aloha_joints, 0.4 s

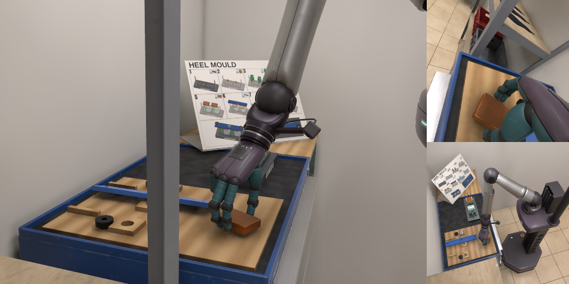R joints 21 57 16 115 -92 -24 14, 442 73 34, 2 1 -100, 40 92 1, 61, tips 15 9 125, 23 84 126, 6 85 125, -10 40 66, -22 39 59. Torso joints 930. Base. Camera 253 762 357, 32 -91 -25, -94 -34 3
[0.368, 0.995, 0.280, 2.007, -1.600, -0.412, 0.240, 0.63, 0.015, 0.009, 0.125, 0.023, 0.084, 0.126, 0.006, 0.085, 0.125, -0.010, 0.040, 0.066, -0.022, 0.039, 0.059, 0.930, 0.000, 0.000, 0.000]

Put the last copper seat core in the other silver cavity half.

[0.368, 0.995, 0.280, 2.006, -1.600, -0.412, 0.241, 0.50, 0.015, 0.015, 0.125, 0.023, 0.076, 0.126, 0.006, 0.076, 0.125, -0.010, 0.041, 0.065, -0.021, 0.039, 0.059, 0.930, 0.000, 0.000, 0.000]
